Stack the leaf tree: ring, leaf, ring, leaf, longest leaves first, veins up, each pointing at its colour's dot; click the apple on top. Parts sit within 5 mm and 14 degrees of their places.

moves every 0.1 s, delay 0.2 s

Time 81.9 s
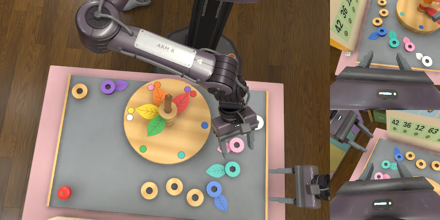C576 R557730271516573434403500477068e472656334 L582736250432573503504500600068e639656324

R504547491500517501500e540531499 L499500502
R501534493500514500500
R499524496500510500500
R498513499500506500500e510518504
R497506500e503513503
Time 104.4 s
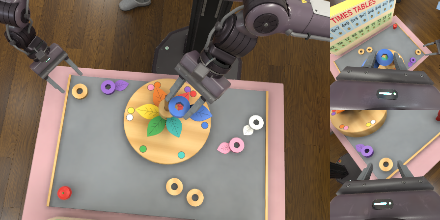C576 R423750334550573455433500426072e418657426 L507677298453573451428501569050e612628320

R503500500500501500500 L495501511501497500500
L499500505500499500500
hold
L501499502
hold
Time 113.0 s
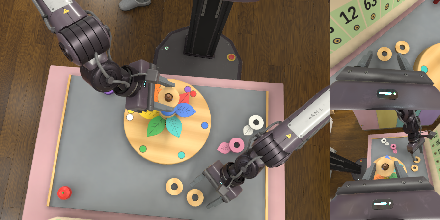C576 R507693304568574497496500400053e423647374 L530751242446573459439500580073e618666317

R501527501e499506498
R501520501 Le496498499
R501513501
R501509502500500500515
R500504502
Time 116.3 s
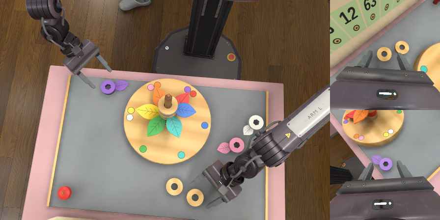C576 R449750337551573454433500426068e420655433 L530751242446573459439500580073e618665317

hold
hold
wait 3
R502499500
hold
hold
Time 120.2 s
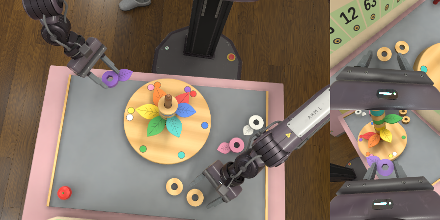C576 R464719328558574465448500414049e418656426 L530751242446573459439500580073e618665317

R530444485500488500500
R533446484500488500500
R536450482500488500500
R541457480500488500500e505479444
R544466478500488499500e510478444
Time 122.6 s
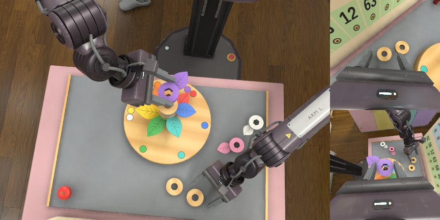C576 R506678304567574494491500400049e424643374 L530751242446573459439500580073e617665317

R501510501 L492518495
R501512501 L494516496
R501513501 L497511498500500500460
R501516502 L499506500500500500460
R502519502 L500502501499500500460
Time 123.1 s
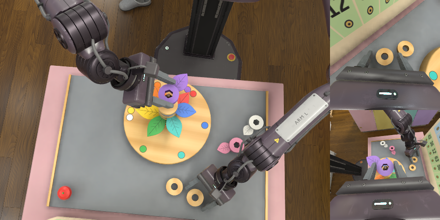C576 R506683304567574494491500400049e423645375 L526760239446574459440500580073e610672317

R501525501 L501500501
R501529501e500507499
R501528501e500506499 L501499501500500500460
R501522501 L501499501500500500490
R501516501 L501499501500500500490
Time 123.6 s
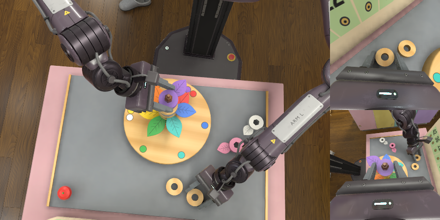C576 R507696304567574494491500400049e422649375 L526761239446573459440500580054e609672317

R501510501500500500523 L501499502500500500490
R501505501
R501503501 L501499501
hold
hold
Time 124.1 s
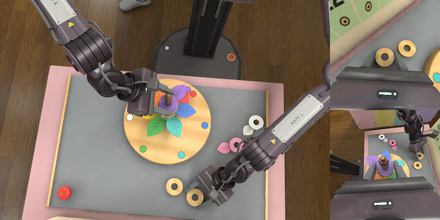C576 R506703304567574494491500400049e422651375 L526761239446573459440500580054e609672317

hold
hold
hold
hold
R497497502 L501495501
R491494501 L501488502
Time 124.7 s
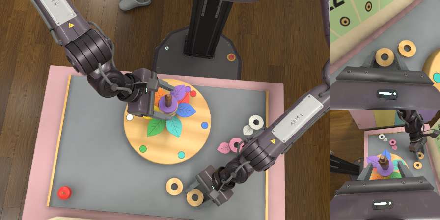C576 R506703304567574494491500400072e422651375 L526761239446573459440500580054e609672317

R479487493500501500500 L500473504500502500500
R471482483500503500500 L499459508500504500500e511474497
R481484465500505500500 L497449513500506500500e514468498
R497492448500506500500 L495445518501508500500e514468500
R509506441500506501500 L494445521501510500500e513470501
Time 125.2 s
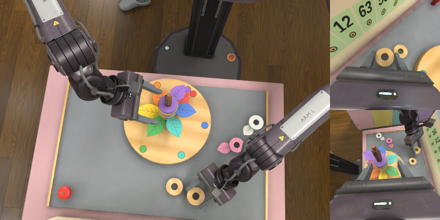C576 R496697296568573491487500401072e423648374 L525744242444573461444501583054e616662316

R515519443500507501500 L493447523500511500500e512470503
R514533450499507500500 L492447526500511500500
R512542457499507500500 L490446529500511500500
R510549465499507500500 L489446531500511500500
R509554470499506500500 L489448532501511500500e503475505
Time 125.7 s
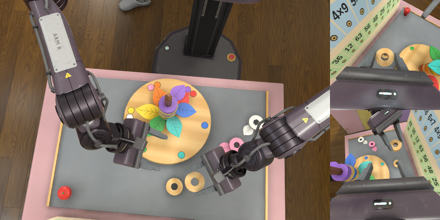C576 R501709266566573484475501403072e438651353 L521715255438573473461501592054e624645318

R508557475499506501500 L489450533501512500500e502474506
R508557479499506501500 L488452535500512500500
R508553484500506500500 L487455539500511500500
R509545488500505500500 L486458542500511500500
R508534494499504500500 L484467547500512500500
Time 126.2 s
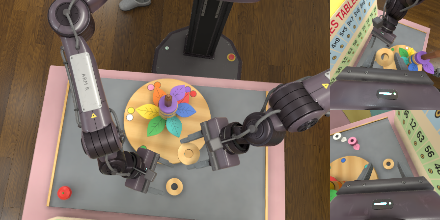C576 R505739252564573477465501406072e451665343 L514689273434574487481500598054e626632322

R506524498499503500500 L483476550500512500500e495487503
R503513500 L483486548500510500500e494490502
R502506501 L485493543501508500500
L489499533501506500500
L493501523500505501500
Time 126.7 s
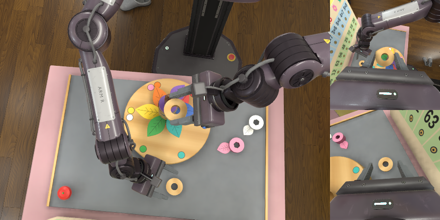C576 R507751250563573474462500408072e457672341 L505677298433574500500500600054e625626324

L497501513
L499500506500501500500
hold
hold
hold
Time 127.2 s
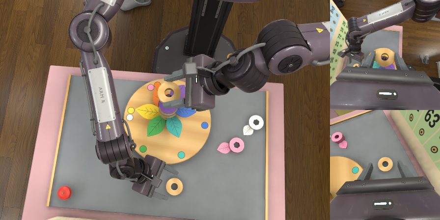C576 R508751250563573474462500408072e457672341 L503678305432574503505500600054e624627323

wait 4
L501501501
L501503501
L501506502
L500508502
L500510501
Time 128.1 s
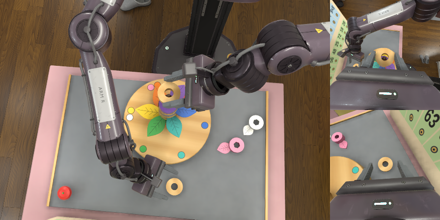C576 R507751250563573474462500408072e457672341 L503679304432574503505500600054e624627323

L501511501
L501513501
L501515501e497506497
L501520501e498507497
L501524501e498510496
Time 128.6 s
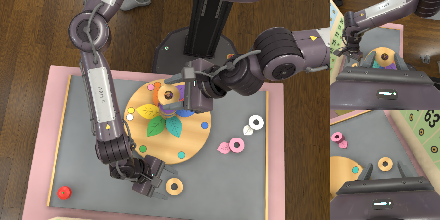C576 R508751250563573474462500408072e457672341 L503687304432574503505500600054e624630322

L501523502
R501498502 L500519502
L500514501
L501509501500500500514
R500499502 L501504501
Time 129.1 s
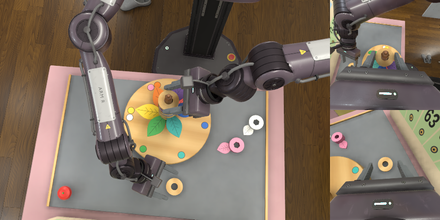C576 R508751250563573474462500408072e457672341 L503697305432574503505500600054e623635320

L501501501
L501500501
hold
hold
hold
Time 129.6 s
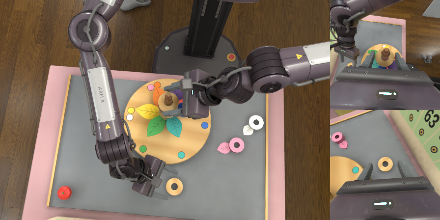C576 R507751250563573474462500408072e457672341 L503699304432574503505500600068e623636320

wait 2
L504498501
L511496501500499500500
L526495499500497499500
L540496496500494497500e530496513
L549506494500490495500e533497516
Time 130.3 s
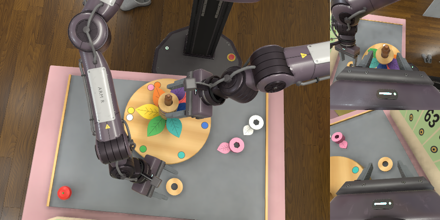C576 R507751250563573474462500408072e457672341 L508698304433574502503500600068e628636322

L552518492500486494500e531504516
L549529489501484493500e526508513
L545536488502482492500
L543540488502482491500
L542540489502482492500
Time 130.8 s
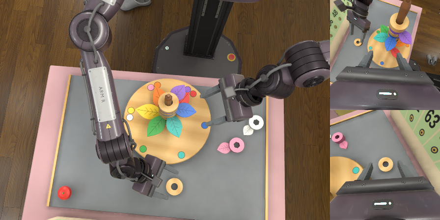C576 R508751250563573474462500408072e457672341 L535710298443581486476500597068e644638330

L542539488503482492500
L543539489504483492500e507510503
L540540489504483493500e503508501
L537541488504483494500
L528540489504484494500
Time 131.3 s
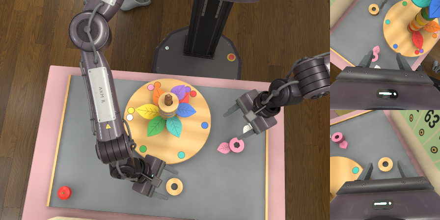C576 R508751250563573474462500408072e457672341 L558732292462590476446499584068e650644333

L518536490503486494500
L508529493503490496500
L502520496502493498500
L499511498501496499500
L499504500500498499500
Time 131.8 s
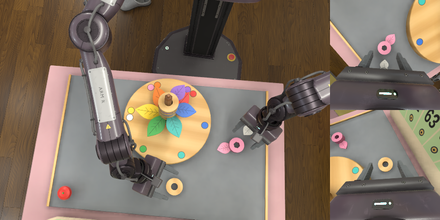C576 R508751250563573474462500408072e457672341 L567750286476594475428500569068e646651329

hold
hold
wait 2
L499500501
hold
hold
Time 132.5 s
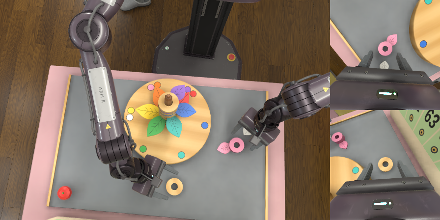C576 R508751250563573474462500408072e457672341 L567752286477594475427500568068e645652328

hold
L498504499
L495510496e489504492
L494516494e486505491
L493519494
L494517496
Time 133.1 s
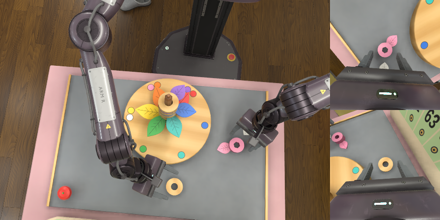C576 R508751250563573474462500408072e457672341 L565755285477594475427500568068e642653326

L496511497500500500460
L499506499500500500460
L500502501500500500460
hold
hold
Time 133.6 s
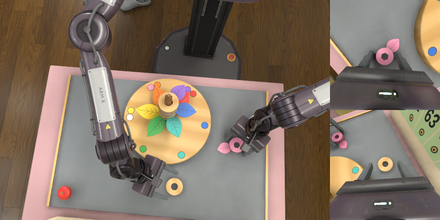C576 R508751250563573474462500408072e457672341 L563762282477594475427500568068e638656324

L500500501500500500460
L500500501500500500490
L500500501500500500490
L500500501500500500490
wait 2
L500495501
L499487501500501500500
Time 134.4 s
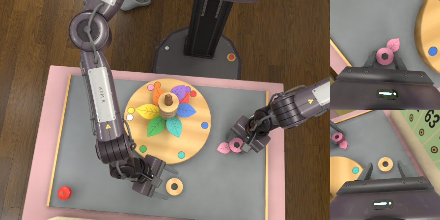C576 R508751250563573474462500408072e457672341 L563762282477594475427500568049e638656324

L496470502499505500500
L492455504500509500500e504478503
L487444506500514500500e501470503
L482440508500519500500e496469502
L477439510500523500500
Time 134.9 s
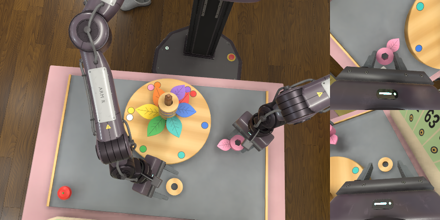C576 R508751250563573474462500408072e457672341 L560744284473594478436500577049e641647326

L474440511500524500500
L472442511500525500500
L471442512500525500500e479471498
L470443513500525499500e474469498
L468445514500525499500e470471498
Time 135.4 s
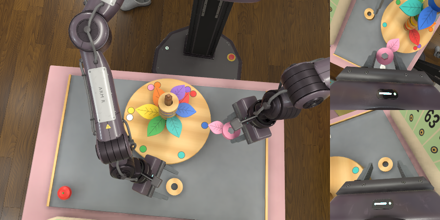C576 R508751250563573474462500408072e457672341 L544708290466594493481500598049e636631326

L465448515501525500500e466473499
L462450516500525500500
L457457517500525500500
L453467519500525500500
L454480519500522501500
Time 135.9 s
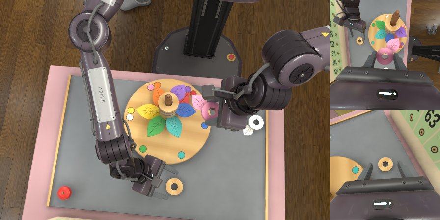C576 R508751250563573474462500408072e457672341 L526684297467594508525500597049e616616327

L457491517500519501500
L468498513500514501500
L479501510500510500500e472497504
L489500506500505500500
L496500503500502501500
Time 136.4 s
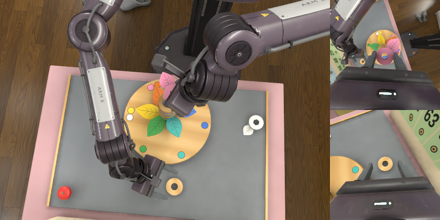C576 R507751250563573474462500408072e457672341 L505679305472594519555500584049e594611329

hold
hold
hold
hold
L501499502
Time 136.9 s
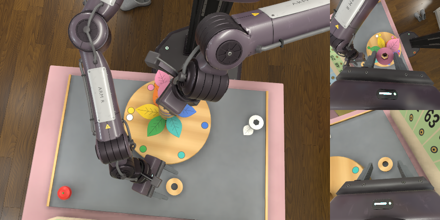C576 R507751250563573474462500408072e457672341 L503679305471594520556500583049e593611329

hold
L503499502
hold
hold
hold
R504504501 L502501502
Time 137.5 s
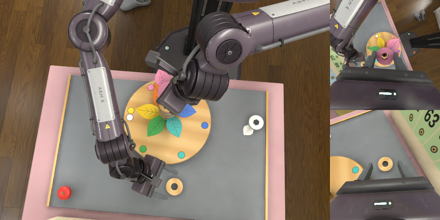C576 R507751250563573474462500408072e457672341 L504679305471594519556500583049e593611329

R507510500 L502504502
R510516499 L502507501
R510518498 L502510500
R509516498 L502512501
R506511500500501501460 L501513502
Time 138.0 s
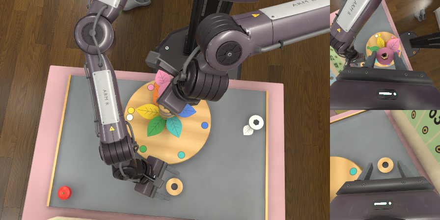C576 R510756249563573474462500408072e464675339 L504681305471594520556500583049e594613327

R503506502500501501460 L501515502
R501502502500500500460 L501517502
L501520502
L502521502
L502517502
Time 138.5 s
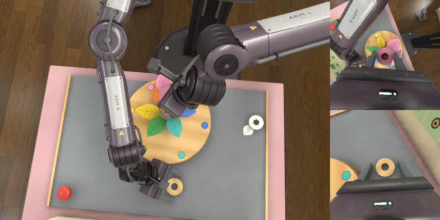C576 R512761248563574474461500408072e468677338 L504690305471594519556500583049e594617324

L501511502500500500519
L501506502
R501498503500500500460
R501499503500500500460
R501499503500500500490 L501500501
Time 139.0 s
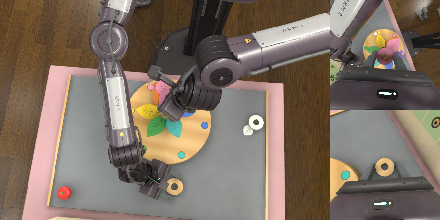C576 R512761248563574474461500408053e468677338 L504697305471594520556500583055e594620323

R501499503500500500490
R501499503500500500490
hold
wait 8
R501494504 L505497499
R501487504500499500500 L511496496499499500500
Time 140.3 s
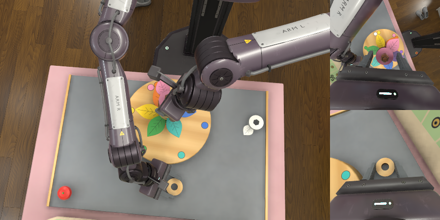C576 R512761248563573474462500408053e468677338 L504697305471594520556500583068e594621323

R501472503499495500500 L525495490499496500500e518495501
R502457505500491500500 L539496486500493500500
R502446508500488501500e497467493 L551505489500489500500
R502442510500485501500e503463493 L556516495500485500500
R501440512500484500500e509463492 L554525501500483500500
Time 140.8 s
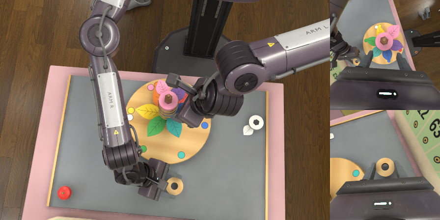C576 R512744249565574481473500404053e463667338 L519697300470594516547500588068e609620323

R500439513501483499500e515462492 L551531505500482500500
R499441515501483500500e518462495 L549533507500482500500
R499440516500484500500e517464497 L549534507501481500500
R499441519500486500500e513465500 L549533507500482500500
R498443523500487500500 L549533508500482499500
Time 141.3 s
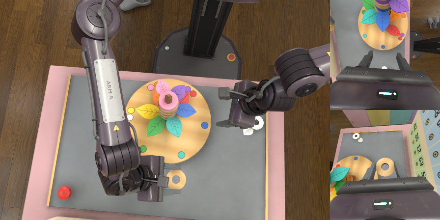C576 R512712255568574502503500400053e466645336 L548713301466594505514500599068e639631328

R497445528500488500500 L549533508500482499500
R496448532501490500500 L548534508500483500500
R496456540501492499500 L546535507500482500500e530521528
R495465549500493499500 L542536506500482500500
R493478555500494500500 L533536504500483499500e517524520
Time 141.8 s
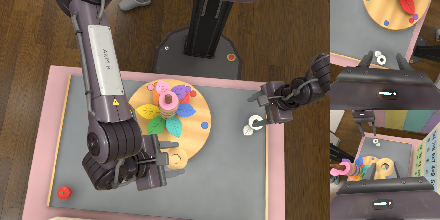C576 R511683271566574515523500403053e462625344 L575733305466594493480500598068e660643343

R492490557501496500500 L524536503500485499500
R493498553501497499500 L512530500500488500500
R494501546 L503522498500492500500
R496503535500499500500 L500512499500495499500
R498503525 L499505500
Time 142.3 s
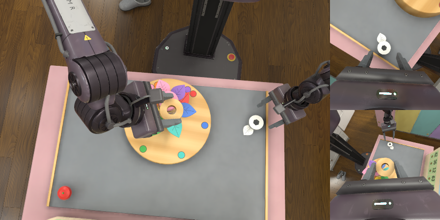C576 R507677298565573520529500404053e439624361 L586750305469594485456500590068e666653350

R500502515
R500501507
R500500503
hold
hold
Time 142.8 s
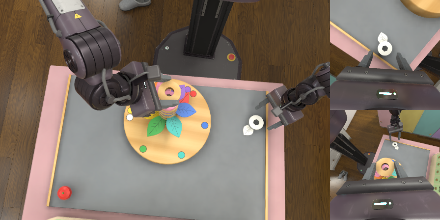C576 R507678305565574520530500405053e434627366 L586752305470594485454500589068e665653349

hold
hold
R499499500 L499499501
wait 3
R500501501 L497505500
R500503501 L494511498
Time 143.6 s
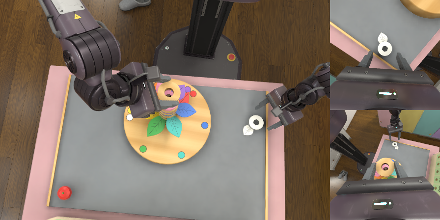C576 R506678305565574520530500405053e434627366 L585752305470594485454500589068e665653349

R499506501 L492516497
R499508501 L491518496
R500509501 L492516497
R500510502e501500498 L495512499499500500460
R500512502e500502498 L498507500499500501460
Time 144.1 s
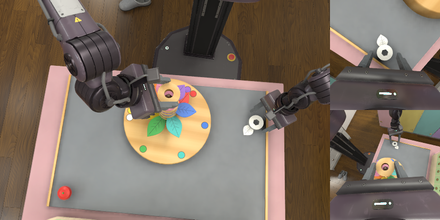C576 R506681305565574520530500405053e434628365 L582759303470594485454500589068e660656342

R500513502 L500503500500500501460
R500515502 L500500501500500500500
R500516501 L499499501500500500460
R500513501 L499499501500500500460
R500508501500500500513 L500499501500500500490
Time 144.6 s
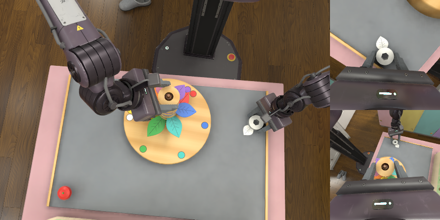C576 R506689305565574520530500405053e433631365 L581762303469594484454500589050e659656341

R500504501 L500499501500500500490
L501499501500500500490
R500500502
hold
hold
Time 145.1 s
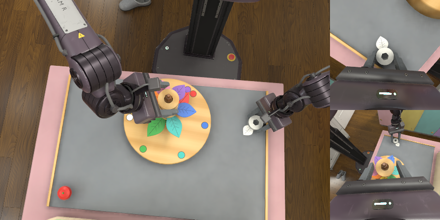C576 R506692305565574520530500405066e432632365 L581762302469594485454500589049e659656341

hold
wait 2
R496498500 L499495502
R489496497500502500500 L499487502500501500500
R474495490500507501500 L496472501500503500500
R460497484499512501500 L491457501500505500500
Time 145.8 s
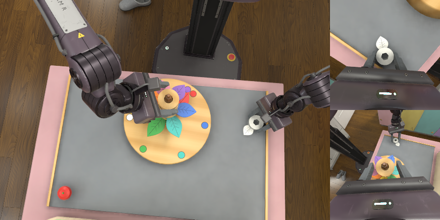C576 R505692304565574520529500404066e432632365 L581761303469594485455500589049e660656342

R454504479499519501500 L483447502500508499500
R454512475500524501496 L478443502500511499500
R459518475500525501500 L473443502500513500500e487476488
R464521475500525502500 L470445502500514500500e483473485
R467522476500526502500 L469446502500514500500e478474483
